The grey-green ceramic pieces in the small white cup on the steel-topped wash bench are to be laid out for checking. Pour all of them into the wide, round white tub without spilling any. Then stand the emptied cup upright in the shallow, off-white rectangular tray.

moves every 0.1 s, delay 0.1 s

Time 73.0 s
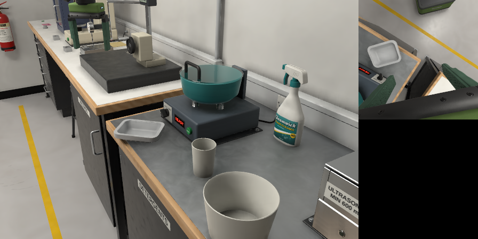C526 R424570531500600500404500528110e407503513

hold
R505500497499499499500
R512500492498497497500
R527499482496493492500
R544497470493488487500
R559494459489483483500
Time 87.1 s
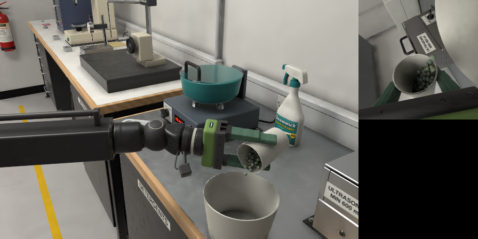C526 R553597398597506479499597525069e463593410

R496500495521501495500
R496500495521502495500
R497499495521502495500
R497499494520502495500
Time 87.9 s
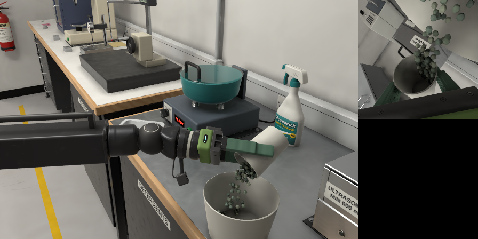C526 R551597394597506478510574567069e461593407

R499500498
hold
hold
hold
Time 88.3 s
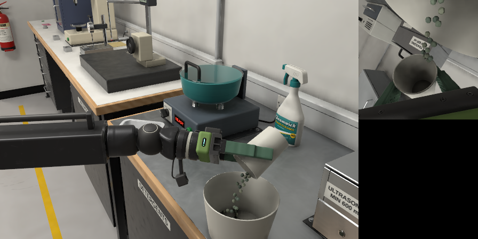C526 R550597393597506478512568572068e460593406

hold
hold
hold
hold
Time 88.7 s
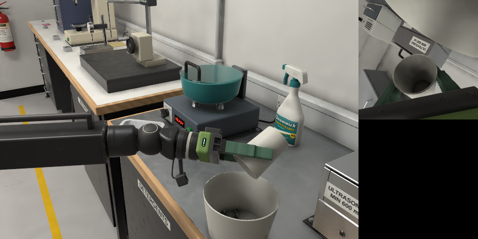C526 R550597393597506478512568572068e460593406

hold
hold
hold
R500499500496499501500
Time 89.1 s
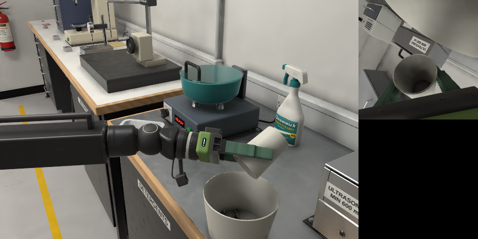C526 R550597393597506478512569572068e460593406

R500499501490499502500
R498500503479498505500
R495500507469498507500
R488500516461497509500
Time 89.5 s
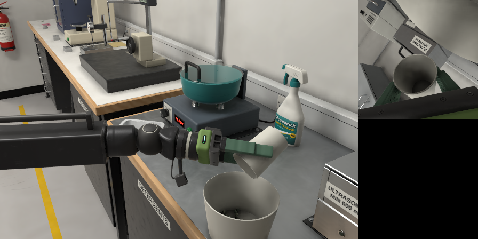C526 R550597394597506479509576565068e460593406

R482499524456496509500
R476500534454495510500
R471500541453494510500
R467500547454494509500
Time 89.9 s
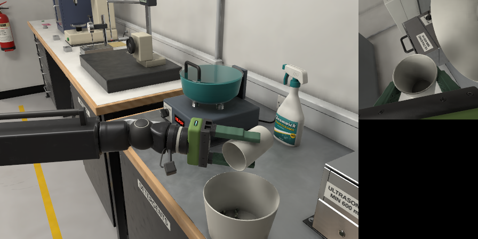C526 R545597400598506480498598522068e455593411

R464500551455494508500
R462500554457494508500
R460500556458494507500
R458500559459494506500
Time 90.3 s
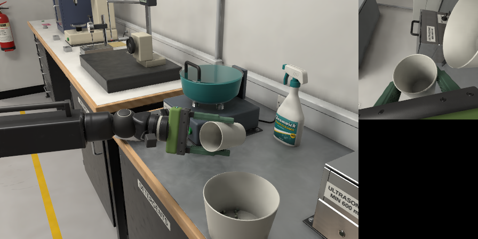C526 R533597417598506483489594469068e443593423

R457500561461494506500
R456500562463494505500
R456500562464494505500
R456501563466493505500
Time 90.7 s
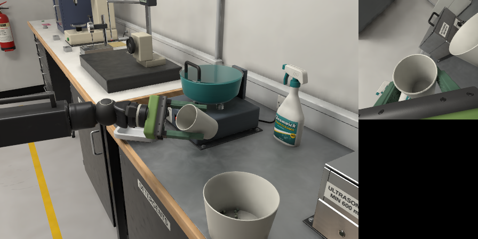C526 R519597437599506487486569429068e428593438

R456503563468493505500
R455507563471493506500
R455512563473494507500
R455516563476493509500
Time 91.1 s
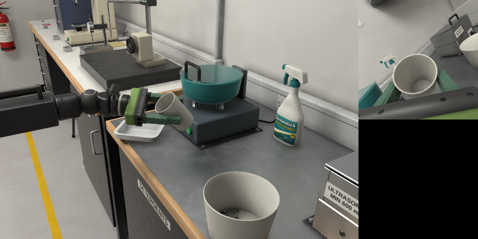C526 R501598460599508492490533406068e414593453

R455520563478493510500
R455524562482493511500
R455528562486493513500
R456531561491494514500
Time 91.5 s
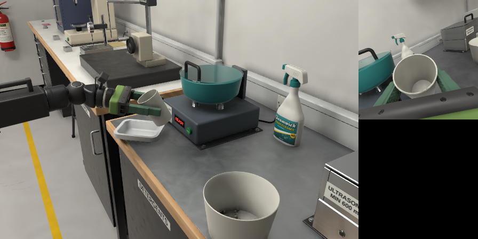C526 R488603479599516496494510401068e401593468

R458532559494495514500
R463530552497496513500
R469526543499497512500
R477520530500498509500
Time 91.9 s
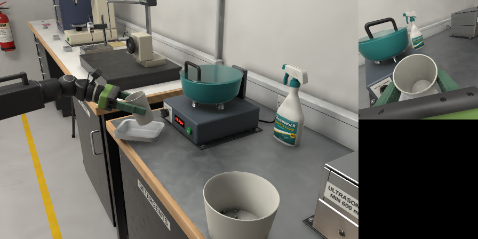C526 R472614501595532500500500400068e391593482

R485515520501498507500
R492509510
hold
hold
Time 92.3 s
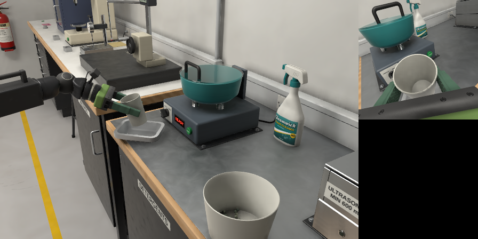C526 R467619507592539502502500400068e387593488

hold
R502506501500500503500
R503514501500500506500
R505524501499500511500
R506530500499500514500
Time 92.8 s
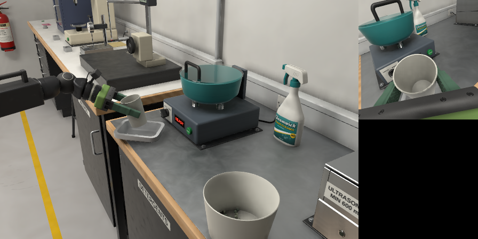C526 R467620507591541502502500400068e388593489

R507530500500500515500
R506527500500500514500
R504520500500500510500
R502513500500500507500
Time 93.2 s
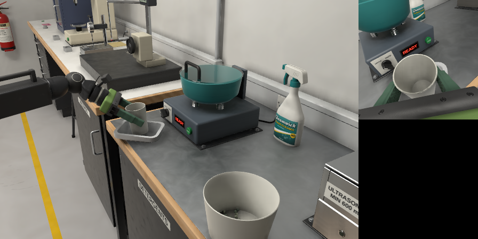C526 R469630507583555502502500400068e395593489

R501507500
R501503500500500502524
R500501500
hold
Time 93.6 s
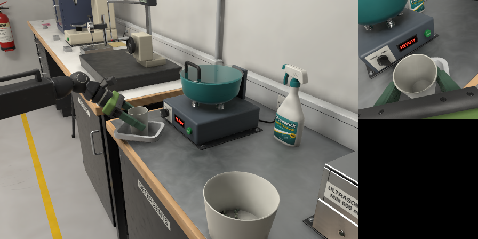C526 R470633507580560502502500400075e398593490

hold
R500499500500500499505
R498495500500500497500
R494490500500501495506
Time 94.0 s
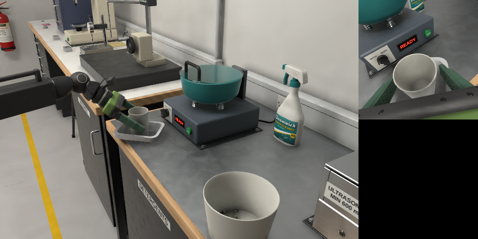C526 R470633507580561502502500400097e398593490

R483481499500502490500
R471473499500503486507
R456470499500504485500
R446471498500506486500
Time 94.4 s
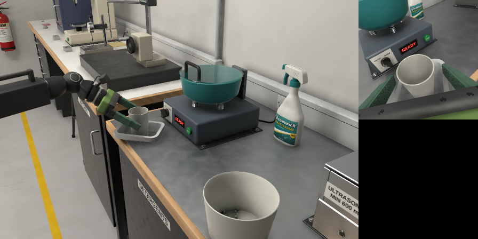C526 R467629507584555500501500400109e390593490

R443476498499506489500
R447481498499506491500
R459488498499504494500
R472493499
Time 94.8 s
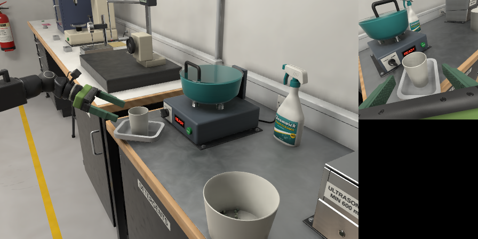C526 R447620506591541495494500400110e370593491

R485497500500502498500
R494498500500501499500
hold
hold
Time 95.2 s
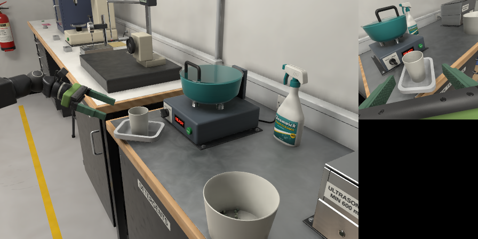C526 R440618506592538492492500400110e363593491

hold
hold
hold
hold
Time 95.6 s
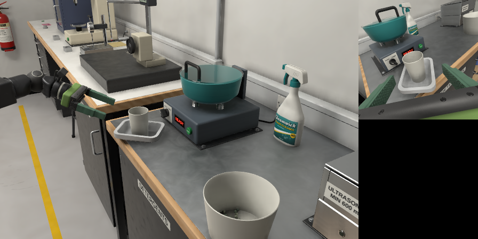C526 R440618506592538492492500400110e363593491

hold
hold
hold
hold
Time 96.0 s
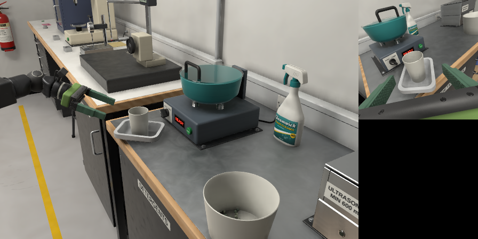C526 R440618506592538492492500400110e363593491

done
